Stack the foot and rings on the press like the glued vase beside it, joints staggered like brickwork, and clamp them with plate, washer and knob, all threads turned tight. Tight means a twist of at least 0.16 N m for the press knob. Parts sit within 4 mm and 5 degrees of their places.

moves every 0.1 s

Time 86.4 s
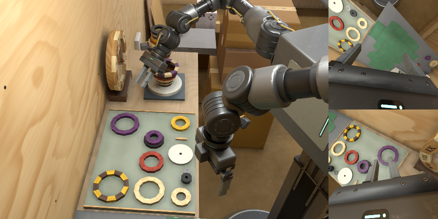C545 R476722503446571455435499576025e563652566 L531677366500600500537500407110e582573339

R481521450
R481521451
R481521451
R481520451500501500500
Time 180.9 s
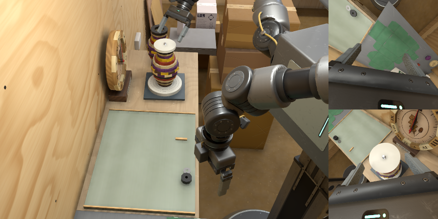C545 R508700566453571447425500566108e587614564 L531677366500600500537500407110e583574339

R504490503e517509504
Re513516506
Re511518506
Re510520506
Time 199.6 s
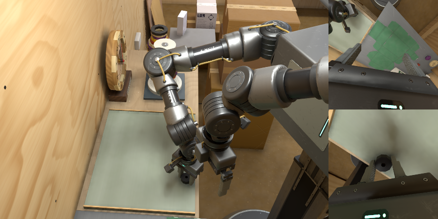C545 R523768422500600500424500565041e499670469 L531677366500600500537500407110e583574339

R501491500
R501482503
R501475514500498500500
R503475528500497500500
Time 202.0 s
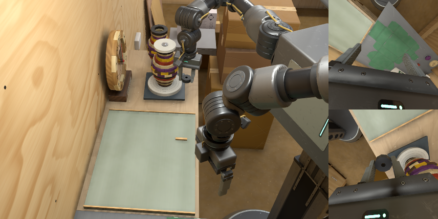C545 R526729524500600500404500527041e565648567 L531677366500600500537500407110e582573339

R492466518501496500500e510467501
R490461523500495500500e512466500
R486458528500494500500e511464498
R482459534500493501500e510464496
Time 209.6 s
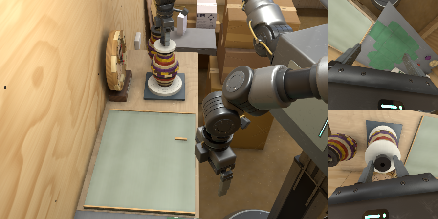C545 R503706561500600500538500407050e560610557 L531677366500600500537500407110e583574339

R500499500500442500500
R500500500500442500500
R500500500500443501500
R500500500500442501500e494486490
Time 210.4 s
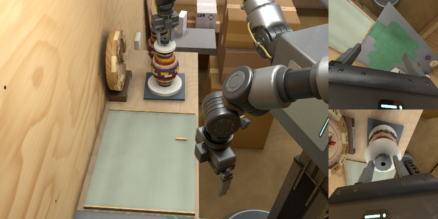C545 R503706561500600500588500547050e555600549 L531677366500600500537500407110e583574339

R500500500500443500500
R501499500500443501500
R501499500500443501500e491488486
R500499500500443500500
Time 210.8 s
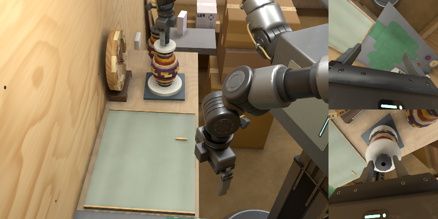C545 R503706562500600500526500597050e552595544 L531677366500600500537500407110e583574339

R500500500500442500500
R500500500500443500500
R500500500500443500500
R500500500500443500500
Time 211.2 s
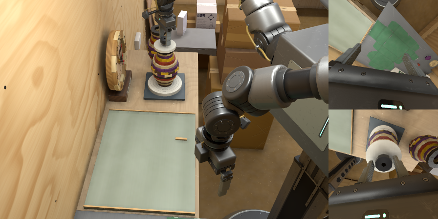C545 R503706562500600500446500584050e547592538 L531677366500600500537500407110e583574339

R501500500500443500500
R501499500500442500500
R500499499500446500500
R500499499500454500494
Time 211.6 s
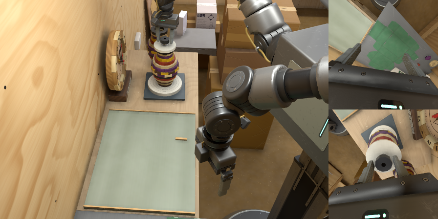C545 R503706561500600500402500521050e543590533 L531677366500600500537500407110e583574339

R501501500499472500500
R500501500499492500494
R500501501500517500494
R500500500500537500500
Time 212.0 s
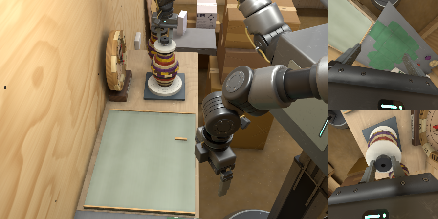C545 R503706561500600500402500521040e542590532 L531677366500600500537500407110e583574339

R501500500500550500494
R501500500500555500500e510503511
R501500500500557500500
R502500500500558500500
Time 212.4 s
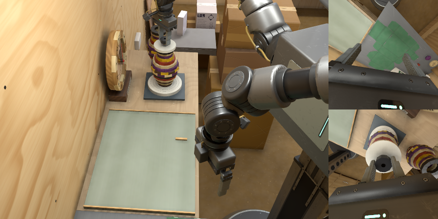C545 R503706562500600500446500584039e546592537 L531677366500600500537500407110e583574339

R502500500500558500500
R502500499500558500500
R502500499500558500500
R502500499500558500500
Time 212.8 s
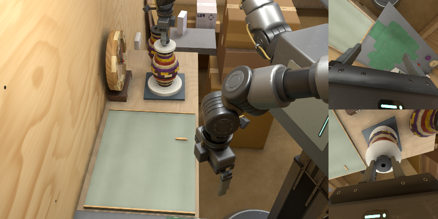C545 R503706562500600500526500596039e551595543 L531677366500600500537500407110e583574339

R502500498500557500500
R502500498500558500500
R502500498500558500500e507509510
R502499498499558500500
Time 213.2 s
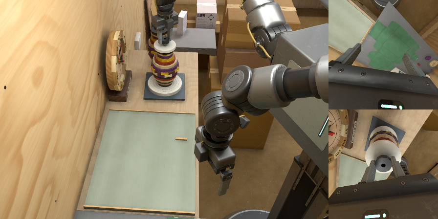C545 R503706562500600500589500546039e555599548 L531677367500600500537500407110e583574339

R502499497499558500500
R502499497499558500500
R501499497499557500500
R501499497499558500500
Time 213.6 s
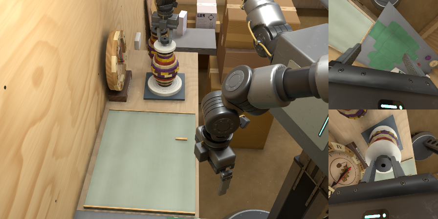C545 R503706562500600500594500465039e558604553 L531677367500600500537500407110e583574339

R501499497500558500500
R500499497500557500500
R500499497499558500500e504511507
R500499498499558500500
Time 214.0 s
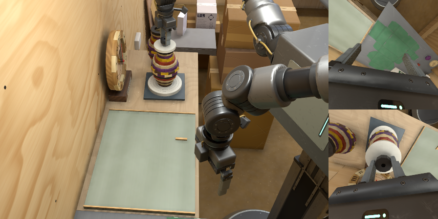C545 R504706562500600500537500407039e560609556 L531677366500600500537500407110e583574339

R499499498500557500500
R499499498500557501500
R499499499500558501500
R499499499500557501500
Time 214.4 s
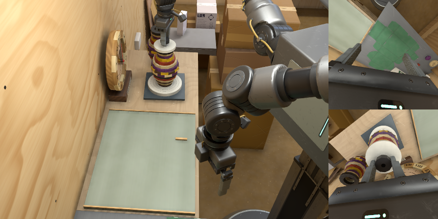C545 R504706562500600500458500409039e561615559 L531677366500600500537500407110e583574339

R499499499500553500500
R499499499500547500500
R499499500500529501500
R500499500500512501500
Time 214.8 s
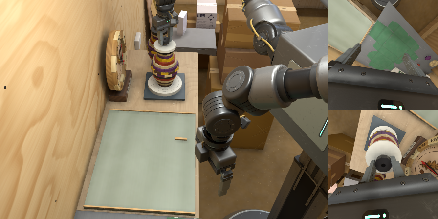C545 R503706561500600500417500445039e562619561 L531677366500600500537500407110e583574339

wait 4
R500498500
hold
hold
R500498500500500501511
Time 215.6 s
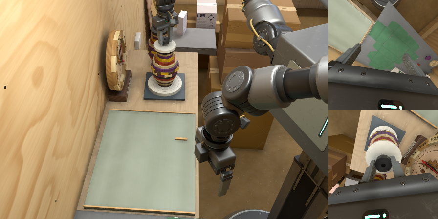C545 R503706561500600500416500445039e562619561 L531677366500600500537500407110e583574339

hold
hold
hold
R500500500500490500500
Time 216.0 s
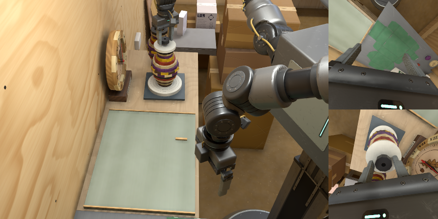C545 R503706562500600500417500444050e562619561 L531677366500600500537500407110e583574339

R500500500500472500500
R500500499500456500500e497487494
R500500499500447500500
R501499499500443500500
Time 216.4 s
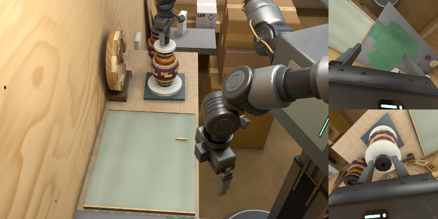C545 R503706562500600500467500406050e561615559 L531677366500600500537500407110e583574339

R501499500500442500500
R500500500500443500500
R500500500500442500500
R500500500500443500500
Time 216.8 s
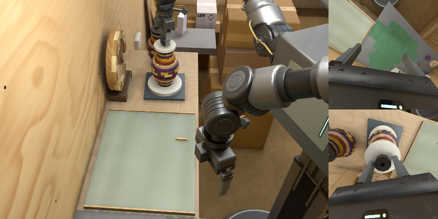C545 R503706562500600500548500412050e560610557 L531677366500600500537500407110e583574339

R500499500500442500500
R500500499500443501500
R500499499500442501500e495485490
R501500500500442500500
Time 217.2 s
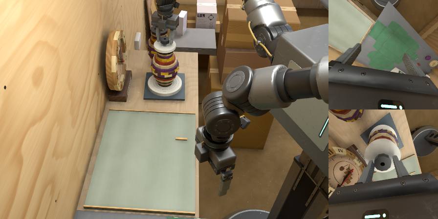C545 R503706562500600500597500476050e558605553 L531677366500600500537500407110e583574339

R500499500501442500500
R500500500500442500500
R500500500500442500500
R500499500500442501500
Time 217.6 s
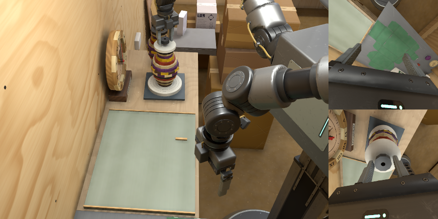C545 R503706562500600500583500555050e555600549 L531677366500600500537500407110e583574339

R500499499500443501500
R501499500500443500500e490488486
R501500500500443500500
R500500500500443500500
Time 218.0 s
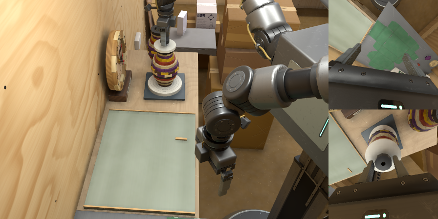C545 R504706562500600500516500599050e551595543 L531677366500600500537500407110e583574339

R500500499500442500500
R500499500500443500500
R500500500500442500500
R500500500500443500500
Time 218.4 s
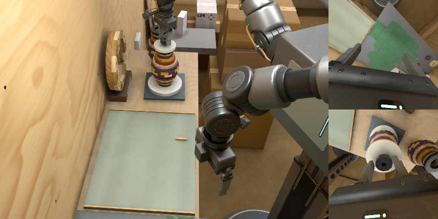C545 R503706561500600500438500578050e547592538 L531677366500600500537500407110e583574339

R500500500500443500500
R500499500500445500500
R501499500500449500500e489496486
R500500500499461500494
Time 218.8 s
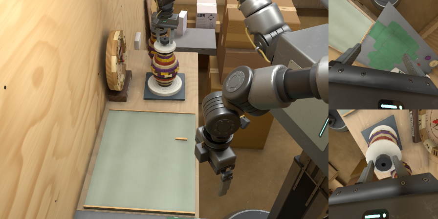C545 R503706562500600500401500514050e542590533 L531677366500600500537500407110e583574339

R501501500499481500500
R500501500500505500500
R500500500500528500494
R500500500500545500500
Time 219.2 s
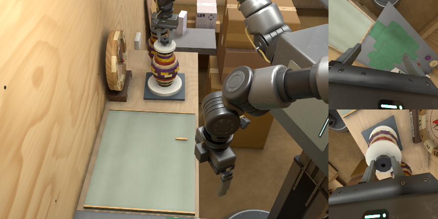C545 R503706561500600500404500529039e542591533 L531677366500600500537500407110e583574339

R501500500500553500494
R501500500500557500500
R502499500500558500500
R502499500500558500500
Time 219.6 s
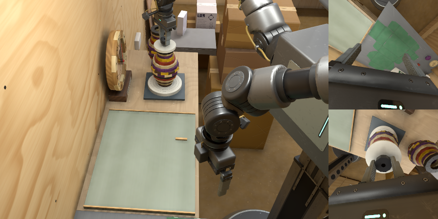C545 R503706562500600500456500590038e547593539 L531677366500600500537500407110e583574339

R502499499500558500500e509505511
R502499499500558500500
R502499499500558500500
R502499498500558500500
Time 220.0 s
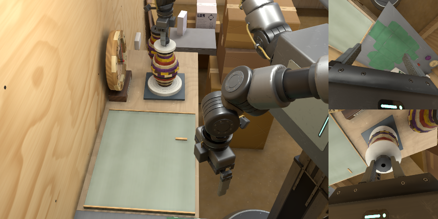C545 R503706562500600500536500593038e551595544 L531677366500600500537500407110e583574339

R503499498500558500500
R503499498500557500500
R502499498500557500500
R502499497500557500500
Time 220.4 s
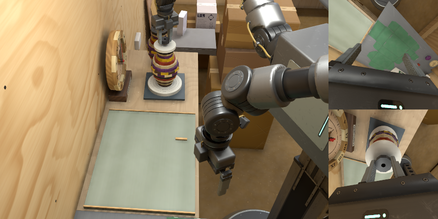C545 R503706562500600500593500536038e555600549 L531677366500600500537500407110e583574339

R502499497500557500500
R502499497499558500500e505511509
R501499497499558500500
R501499497499558500500
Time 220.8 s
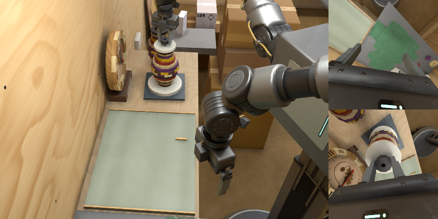C545 R503707562500600501590500456038e558605553 L531677366500600500537500407110e583574339

R500499497499558500500
R500499497499558500500
R500499497499557500500
R500499498499558500500
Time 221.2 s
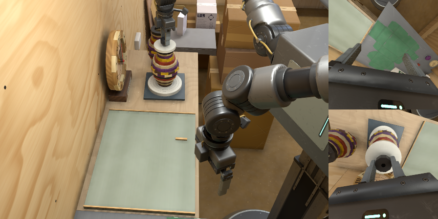C545 R504707562500600500528500404038e560611557 L531677366500600500537500407110e583574339

R499498498500557500500
R499498498500558500500e503510505
R499498499500558501500
R499498499500556501500
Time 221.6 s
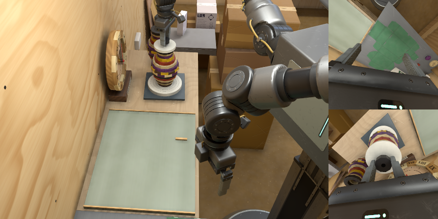C545 R504707562501600500448500414038e561616560 L531677366500600500537500407110e583574339

R499498499500551501500
R499498499500538501500
R500498500500519501500
R500498500
